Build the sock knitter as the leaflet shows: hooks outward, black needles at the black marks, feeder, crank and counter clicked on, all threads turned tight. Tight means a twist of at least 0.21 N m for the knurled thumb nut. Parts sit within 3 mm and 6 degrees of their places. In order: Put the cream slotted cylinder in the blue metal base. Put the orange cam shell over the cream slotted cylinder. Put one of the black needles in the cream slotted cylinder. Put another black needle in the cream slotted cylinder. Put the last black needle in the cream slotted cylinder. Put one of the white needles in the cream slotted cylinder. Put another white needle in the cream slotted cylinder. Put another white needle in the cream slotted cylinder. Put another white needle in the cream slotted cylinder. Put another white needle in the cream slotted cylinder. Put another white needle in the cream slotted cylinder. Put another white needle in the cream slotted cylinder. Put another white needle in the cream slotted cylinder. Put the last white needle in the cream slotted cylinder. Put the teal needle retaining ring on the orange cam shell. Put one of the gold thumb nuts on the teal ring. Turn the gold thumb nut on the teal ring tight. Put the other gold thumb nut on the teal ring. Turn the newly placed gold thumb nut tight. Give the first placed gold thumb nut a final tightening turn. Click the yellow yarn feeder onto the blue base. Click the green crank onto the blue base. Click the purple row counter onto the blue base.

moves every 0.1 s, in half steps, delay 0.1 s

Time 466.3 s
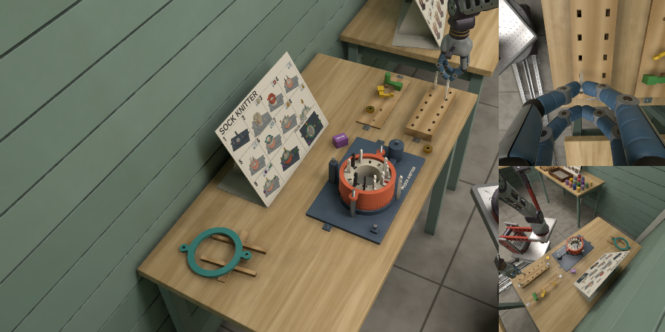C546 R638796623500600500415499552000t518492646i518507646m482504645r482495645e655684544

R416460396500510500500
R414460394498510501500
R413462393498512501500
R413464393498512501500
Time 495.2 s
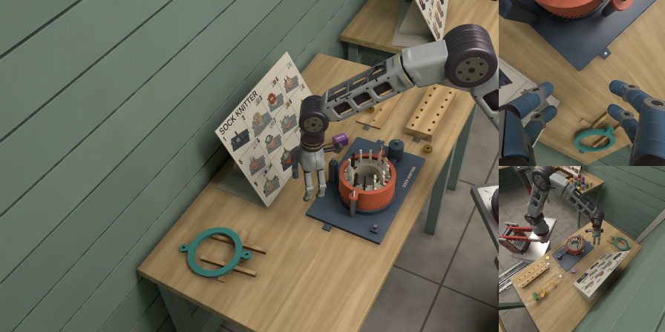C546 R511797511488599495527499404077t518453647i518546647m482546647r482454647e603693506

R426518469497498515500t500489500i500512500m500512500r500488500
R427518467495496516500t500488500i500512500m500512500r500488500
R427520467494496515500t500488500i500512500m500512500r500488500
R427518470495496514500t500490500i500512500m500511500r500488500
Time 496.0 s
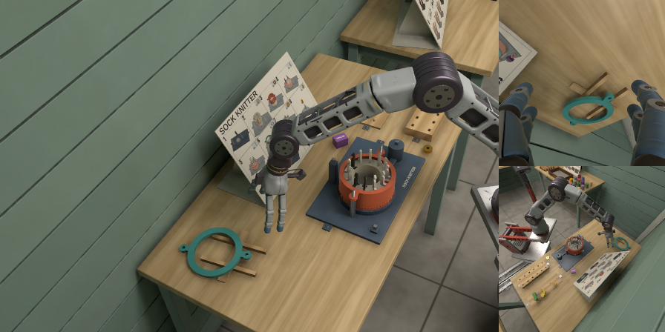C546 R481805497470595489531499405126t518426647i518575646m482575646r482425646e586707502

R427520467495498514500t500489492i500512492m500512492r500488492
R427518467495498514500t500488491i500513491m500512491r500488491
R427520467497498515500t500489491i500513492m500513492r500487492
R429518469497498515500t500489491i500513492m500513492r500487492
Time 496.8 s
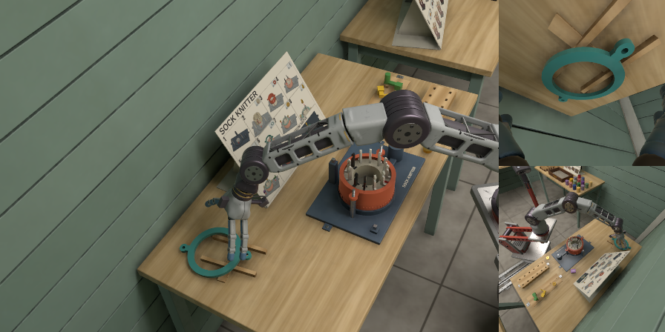C546 R451812484455588483535500406126t518400628i518600630m482602629r482400630e570730498

R458512482
R466510485
R478506491
hold
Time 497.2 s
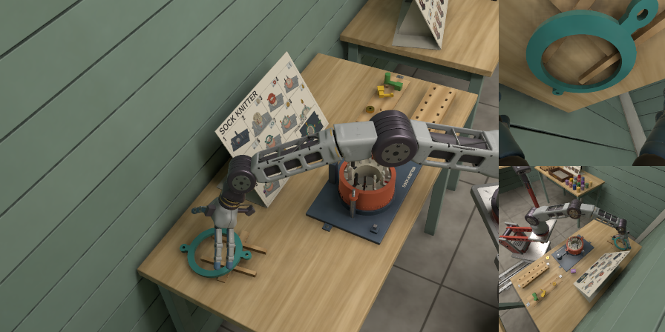C546 R442814480454587483536500407126t518399627i518602629m482602629r482397628e564743496

hold
hold
hold
R500518500
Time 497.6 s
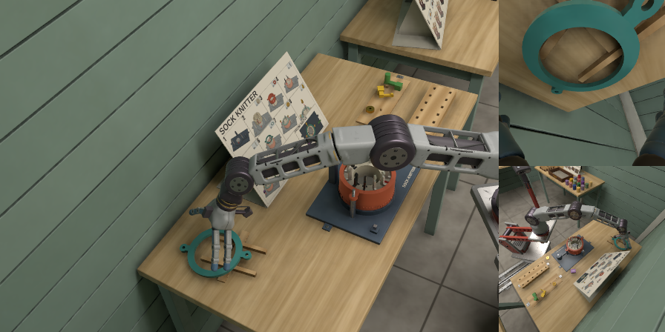C546 R441815480453587483536500407126t518399627i518602629m482602629r482397628e563745496

R497536500498500501500
R497548500
R500542500
R500538500
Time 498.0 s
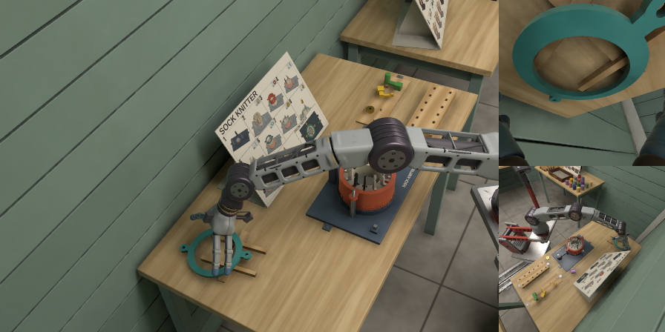C546 R441821479453586482536500407126t518399627i518602629m482602629r482397628e563747496

R500532500
R500520500
hold
hold
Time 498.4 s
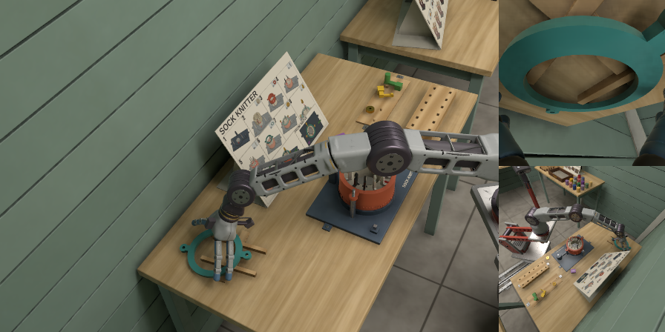C546 R441827479453586482536500407126t518399627i518602629m482602629r482397628e562749496

Rt500502502i500498502m500498502r500502502
Rt500506505i500494504m500494504r500506504
Rt500509508i500490506m500490506r500510506
Rt500511509i500488507m500488507r500512507
Rt500511509i500489507m500489507r500511507
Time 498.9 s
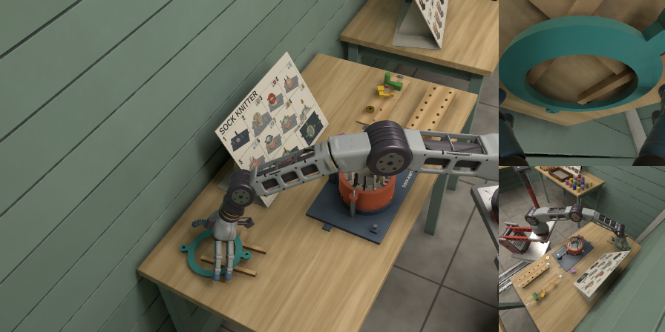C546 R441827479453586482536500407126t518404632i518597633m482597632r482403632e562749496

Rt500511508i500489507m500489507r500511507
Rt500511507i500489507m500489507r500511507
Rt500499499i500499500m500489507r500511507
Rt500503501i500494503m500498501r500502501
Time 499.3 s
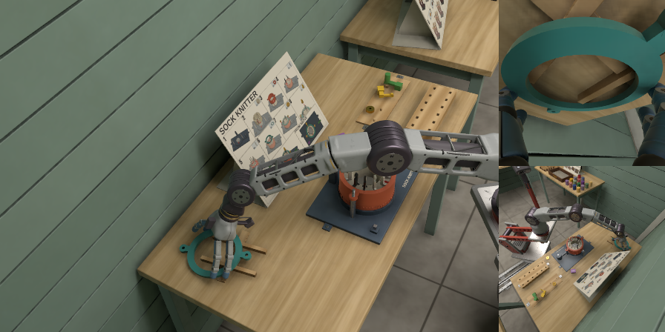C546 R441826480453586482536500407126t518414640i518589638m482582641r482418641e562749496

Rt500510504i500484507m500490503r500510503
Rt500518507i500474510m500481505r500519505
Rt500520508i500471511m500477506r500523506
R500498500t500525510i500465513m500477506r500523506
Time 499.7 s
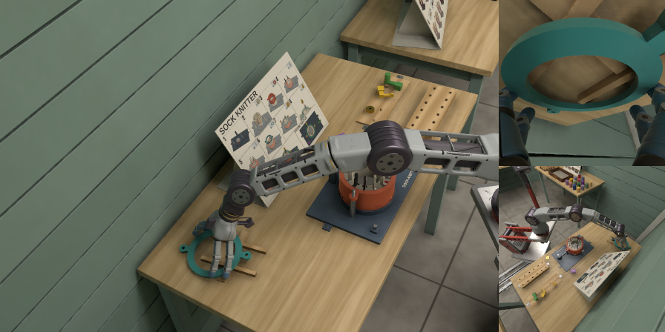C546 R441827480453586482536500407126t518414639i518588638m482572645r482428645e562749496

R500480500m500484504r500516504
R500458500497504500500
R502434499488520497500r500505501
R507426500476540491500
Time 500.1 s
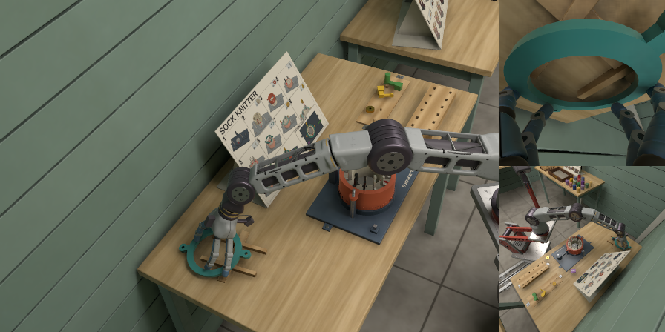C546 R441821479453586482534498406126t518416641i518588638m482549651r482451651e563746496

R512432499467552487500t500518507i500471512m500507500r500493500
R514448499465556487500t500514505i500477510m500514498r500486498
R515460496463558485500t500511505i500480510m500517497r500482497
R518464497463560485500t500509504i500483508m500516496r500484496
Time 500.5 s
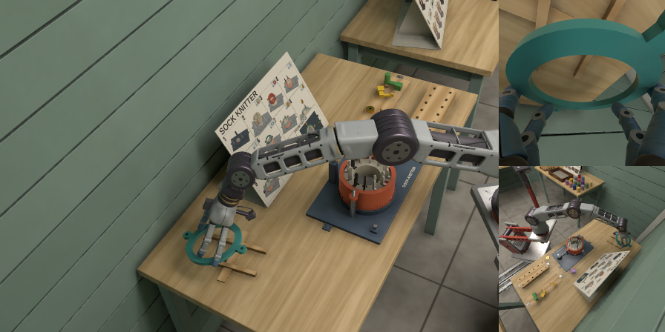C546 R443809479453586479497475403126t518415641i518589638m482557651r482443651e566738496

R518472497464560482500t500508504i500485507m500513496r500487496
R520476497464560482500i500488506m500510496r500490496
R522480496464558482500t500509504i500489505m500507497r500493497
R525480496464558482500t500511505i500488506m500502499r500498499
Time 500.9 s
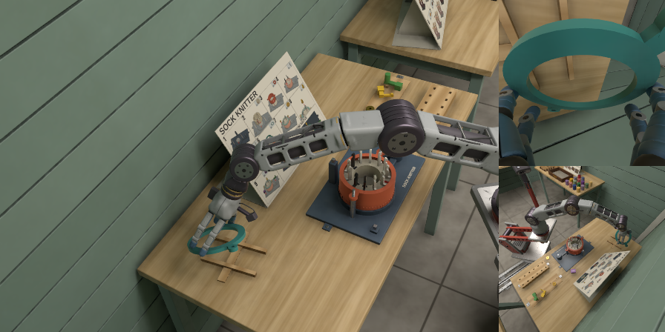C546 R446804478454586477460457419126t518413640i518587639m482571647r482429647e568733497

R526482495464558482500t500514506i500483508m500495502r500505502
R528486494464560482500t500519508i500474511m500486505r500515505
R529488495464560482500t500524509i500465512m500477505r500524505
R529492495464558480500i500464512m500479504r500521504
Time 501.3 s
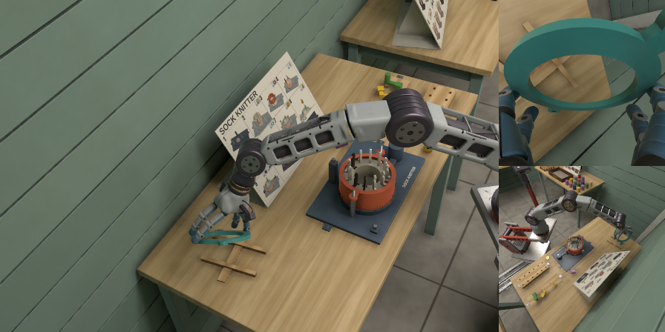C546 R452800477454585474424448461126t518415641i518588639m482566649r482434649e573724497

R529494495464558480500r500514502
R531496494464558480500m500493501
R531500494464558480500
R531500494466558478500t500520508i500470512m500504500r500495500
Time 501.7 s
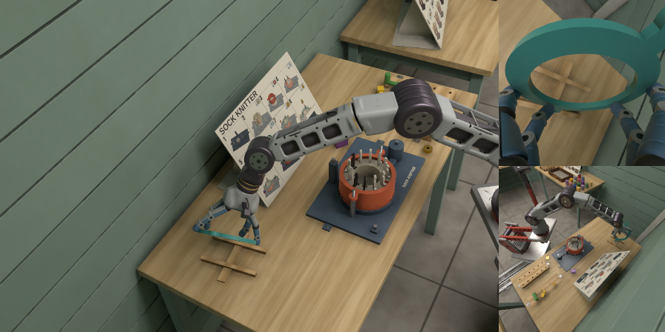C546 R458799476455585471411456509126t518415641i518588639m482549651r482452651e577718498

R531502494466558478500t500516506i500476510m500513498r500488498
R531502494466558478500t500513505i500481509m500517497r500483497
R531506494465558477500t500510504i500484507m500517496r500483496
R531506494465558477500t500509504i500486507m500514496r500486496
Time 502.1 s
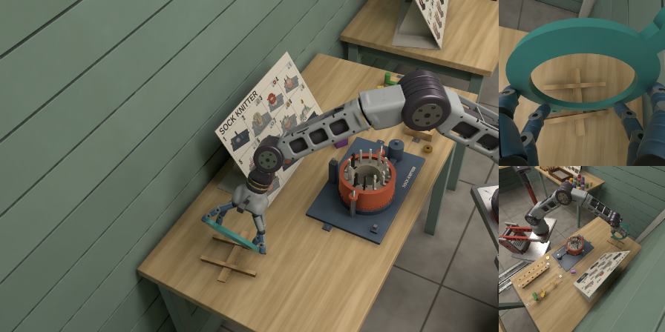C546 R464800475456584469416474548126t518415641i518588639m482558650r482442650e580714498

R529506495465558477500t500508504i500487506m500511496r500489496
R529506495467558477500t500508504i500488506m500508497r500492497
R529508495466558475500t500508504i500489506m500506498r500494498
R530510493466558475500i500490505
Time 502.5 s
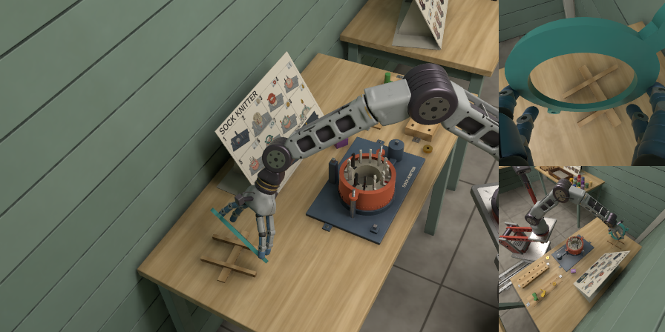C546 R470801474456584467442502581126t518414640i518588639m482573646r482427646e584710498

R529510495466558475500t500512506i500484508m500496502r500505502
R528512494468556474500t500517508i500474511m500485505r500515505
R528512494467556473500t500524508i500464512m500474506r500526506
R528512494467556473500t500523508i500463512m500477504
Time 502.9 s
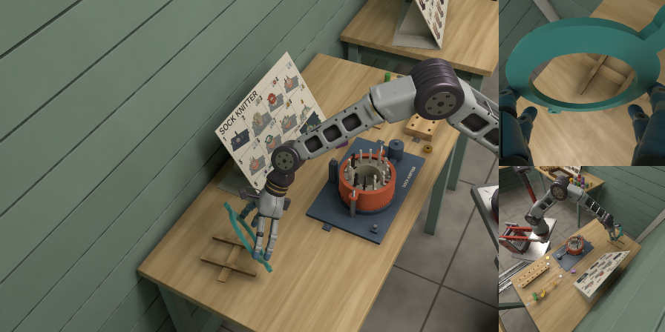C546 R476803473457583464481530593126t518415641i518588639m482571647r482429647e586707498

R529512495467558473500m500485502r500515502
R529514495467558473500i500464512m500493501r500507501
R528512497467556473500
R526512495467556473500t500520507i500469511m500503500r500497500
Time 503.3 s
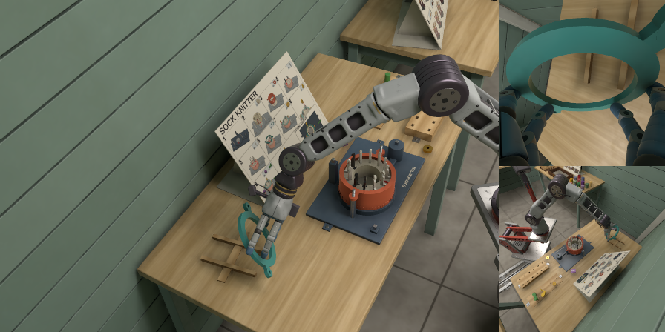C546 R482806471458582462526551582126t518416641i518588639m482549651r482451651e589705498

R526514495468556471500t500516506i500475510m500512498r500489498
R528516494468556471500t500513505i500480508m500517497r500483497
R526516495468556471500t500511504i500483507m500518496r500483496
R526516495467556470500t500509504i500486507m500514496r500485496
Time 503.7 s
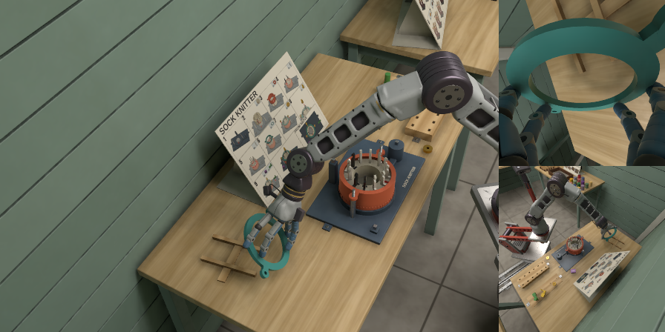C546 R487809470459581459564558550126t518415641i518588639m482557650r482443650e590703498

R526516495469556469500t500508504i500487507m500511497r500489497
R526514495469554469500t500507504i500488506m500508497r500492497
R526516495469554469500i500489506m500506498r500494498
R526516495470552470500
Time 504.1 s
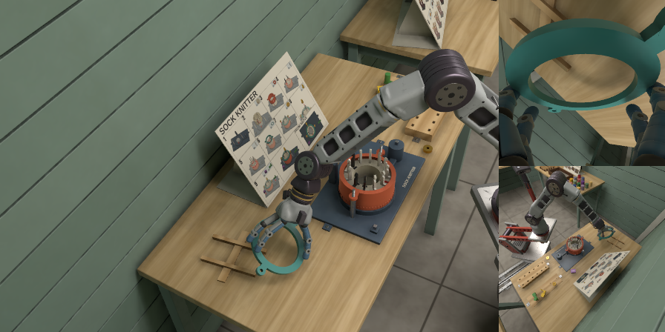C546 R492812469459581457587548507126t518415640i518588639m482573646r482427646e591702498

R518510497481534482500t500511505i500483508m500496502r500504502
R506504498t500517507i500474511m500485505r500515505
R500502500499500498500t500523508i500463512m500474506r500526506
hold
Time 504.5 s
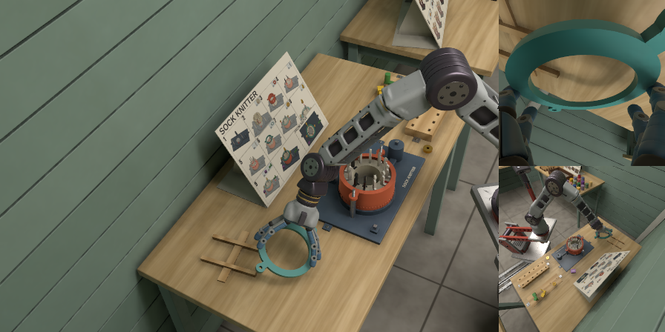C546 R496814469459580455591534479126t518415641i518588639m482571647r482429647e592701499

Rm500485502r500515502
R506504498492512493500t500523508
R519512495481534482500
R534524495474548472500t500521508i499468511m500502500r500498500
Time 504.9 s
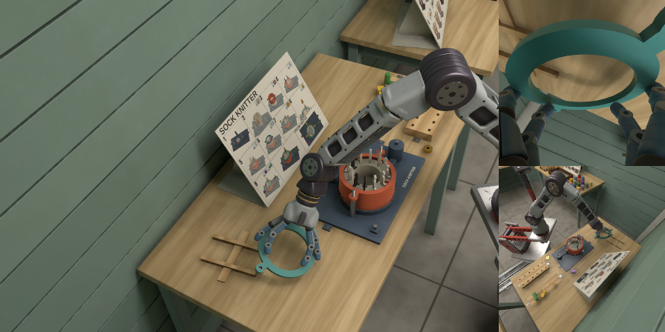C546 R496814468460580455592532476126t518416641i518587639m482549651r482451651e592701499

R542532493470552467500t500516507i499475510m500510499r500490499
R542538493474544472500t500513505i499480508m500516497r500484497
R541540491483532481500t500511505i499484507m500518496r500483496
R531534494492516489500t500510504i499486506m500515496r500485496
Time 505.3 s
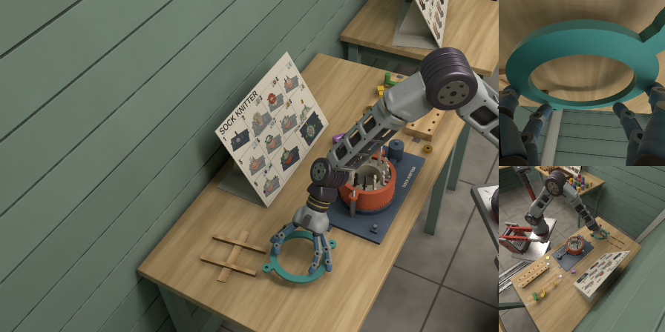C546 R504820467461579453582507443126t518415641i518587639m482556651r482444651e592701499

R516518498496506495500t500509504i499488506m500512496r500488496
Rt500508504i499489506m500508497r500491497
Rt500507504i499489506m500506498r500494498
R500500500t500507503i499490505m500505498r500495498
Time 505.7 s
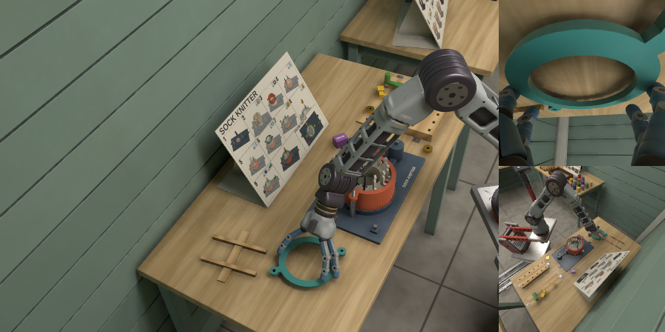C546 R508825466461579453577500436126t518415641i518588639m482572646r482428646e592702498

Rt500509504i499487506m500500501r500500501
R501504502498502501500t500514506i499478509m500489503r500510503
R501506504497502502500t500521508i499468512m500478506r500522506
R502508506496502501500t500524509i499464512m500475506r500525506
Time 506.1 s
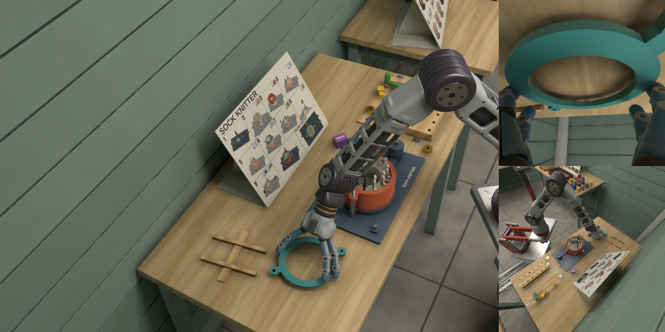C546 R508825466460579453577500436126t518415641i518588639m482574646r482426646e592702498

R501508504i499464512r500519504
R501510502498500501500i499465512m500490502
R500510500m500495500
R500510500
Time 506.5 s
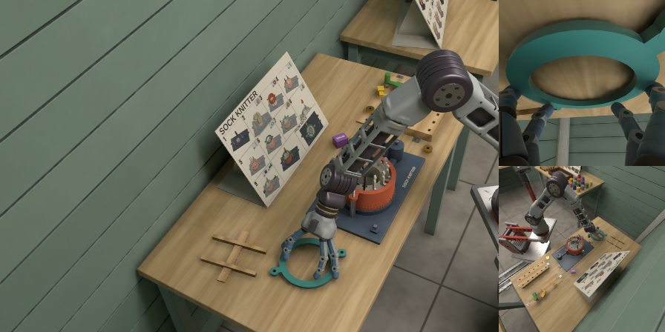C546 R508827467459577451577499436126t518416642i518587639m482550652r482450652e590703499

R500510500t500518507i499471511m500506499r500494499
R500508500t500514506i499477510m500514498r500487498
R500498500t501511505i499481509m500518497r500483497
R500498500i499481509r500487497
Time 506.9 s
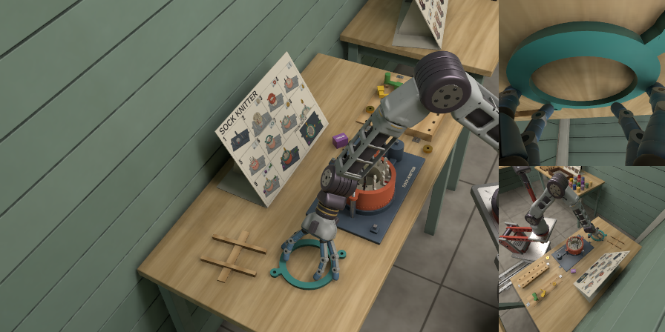C546 R508828467459577451576500436126t518416641i518588639m482553651r482447651e590704499

Ri499481509
Ri499481508
hold
hold
Rt500506503i500491505
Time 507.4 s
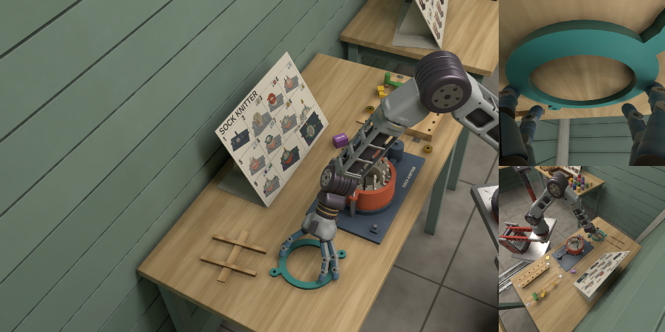C546 R508828467459577451577500436126t519414641i518587640m482566649r482434649e590703499

Rt500501500i500501500
Rt500500501
Rt500499499i500501499m500501500r500499500
Rm500502500r500498500
Rt500499499i500501499m500502500
Rt500496497i500504496m500506498r500494498
Rt500498498i500505496m500513494r500486494
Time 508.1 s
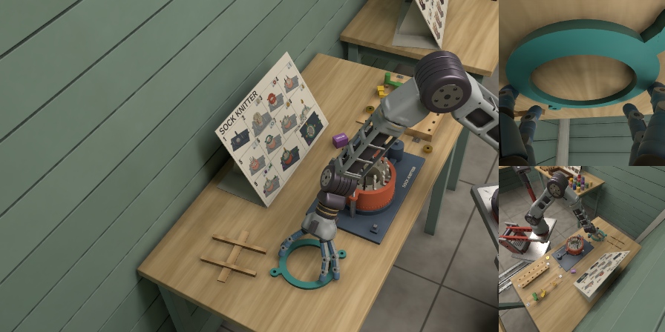C546 R508828467459577451577500436126t519413640i518590638m482568649r482432648e590703499

Rt500498497i500506495m500517491r500482491
Rt500497496i500508494m500518489r500482489
Rt500494495i500509494m500516490r500484490
Rt499492493m500515490r500485490
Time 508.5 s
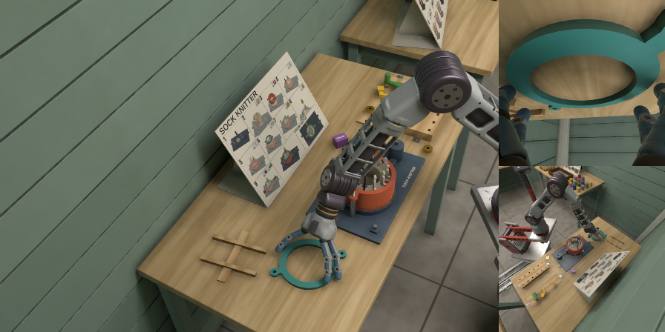C546 R508828467459577451577500436126t519409635i518597632m482586639r482414639e590703499

Rt499491492m500514491r500486491
hold
hold
hold
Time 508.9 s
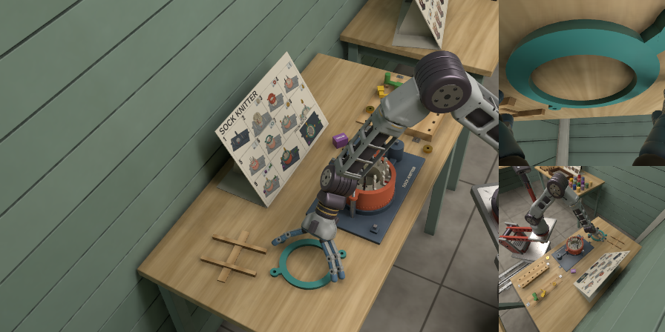C546 R508828467459577451577500436126t518400628i518603628m482600630r482399630e590703499

R500492500502498499500m500501499
R500476500502494499500
R499468498506482495500
R497474500514464492500
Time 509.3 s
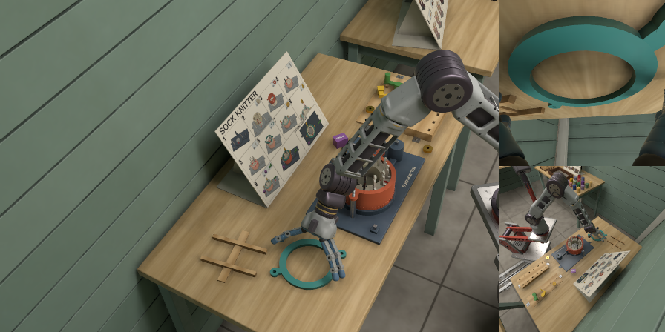C546 R508826467460578451578500437126t518400627i518603628m482602629r482398629e591702499

R494486499519446488500
R496490501526432488500
R498492501534422489500
R500490500538416494500
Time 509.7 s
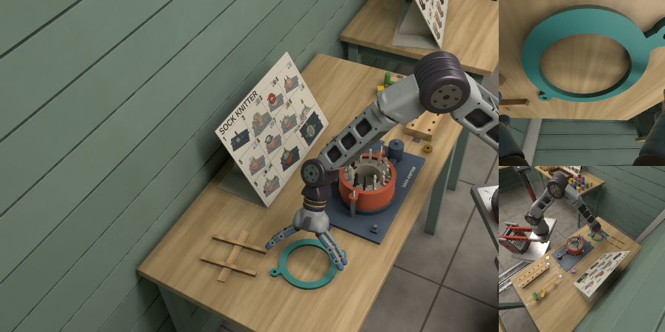C546 R508822467483586451594500467126t518400627i518603628m482602629r482398629e589705499

R500490500539416498500
R500490500538416506500
R502490499536416510500
R504492499534418515500
